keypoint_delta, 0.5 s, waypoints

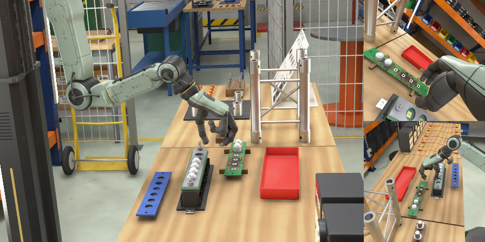R 70 621 1783, 0 100 0, 99 0 -13, 44, tips 19 25 149, 31 87 150, 8 88 150, -14 48 80. Camera 736, -2 30 95, 100 6 0

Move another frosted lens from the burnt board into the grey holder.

R576545636496500505505500499t500500500i500500500m500501500r500500500
